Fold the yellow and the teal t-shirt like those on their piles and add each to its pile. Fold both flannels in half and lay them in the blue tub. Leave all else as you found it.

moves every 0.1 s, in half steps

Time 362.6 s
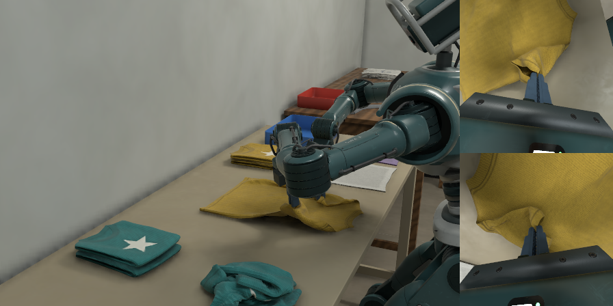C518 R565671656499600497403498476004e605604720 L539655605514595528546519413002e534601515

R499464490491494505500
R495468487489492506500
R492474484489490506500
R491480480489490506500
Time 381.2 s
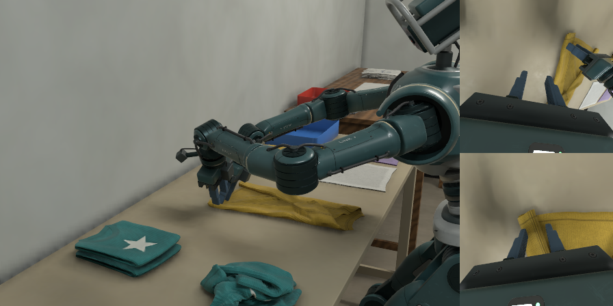C518 R491673653462593499538516591038e578605684 L490651605511590541543458580037e530603523

hold
R500500500500500500492
R499500498
hold
hold
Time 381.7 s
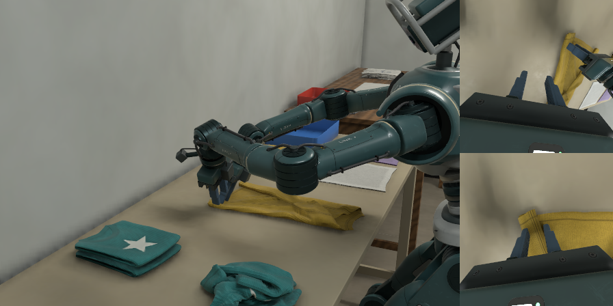C518 R491673653462593499537516591030e578605684 L490651605511590541543458580037e530603523

R500500500498500501493
hold
hold
hold
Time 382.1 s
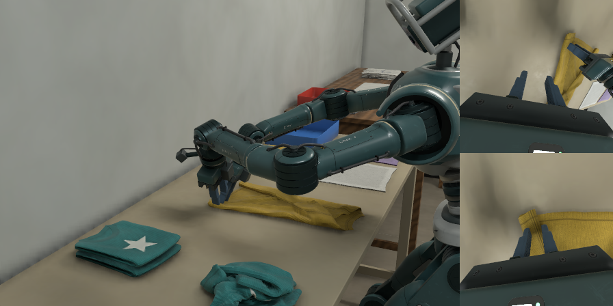C518 R491673653462592499537517591023e578605684 L490651605511590541543458580037e530603523

R500500500500500500492
hold
hold
R499500498
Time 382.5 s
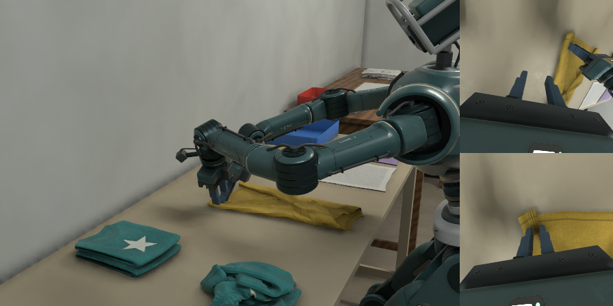C518 R491673653462592499537517591015e578605684 L490651605511590541543458580037e530603523

R499500498500500500494
hold
hold
hold
R500500500500500500495
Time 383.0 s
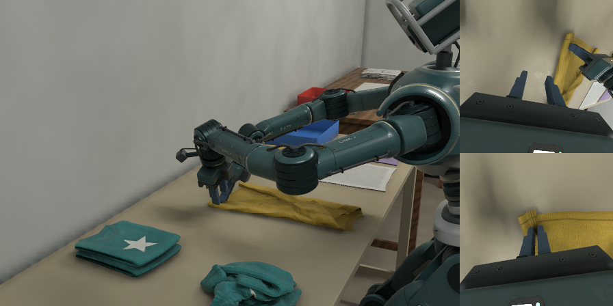C518 R491673653462592499537517591007e578605684 L490651605511590541543458580037e530603523

R499500498
hold
hold
hold
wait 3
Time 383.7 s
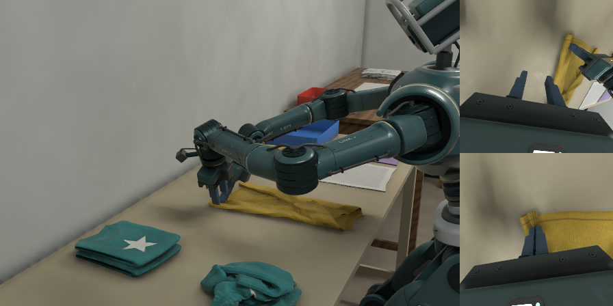C518 R491672652462592499537517591002e578605684 L490651605511590541543458580037e530603523

R504488507497498503500
R509480514491496505500
R514482523485494505500
R517490526481494507500
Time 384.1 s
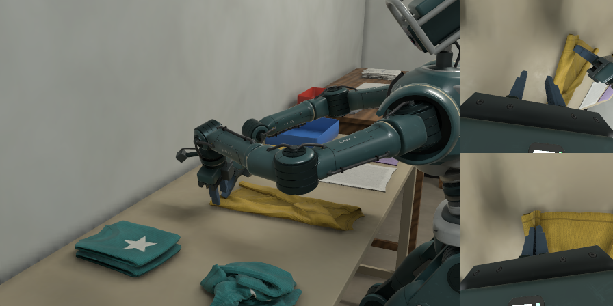C518 R493669656459591490534525591002e581605691 L490651605511590541543458580037e530603523

R519494530479492507500e535506560
R519498531477492508500
R517500532477492508500
R516506528477492508500
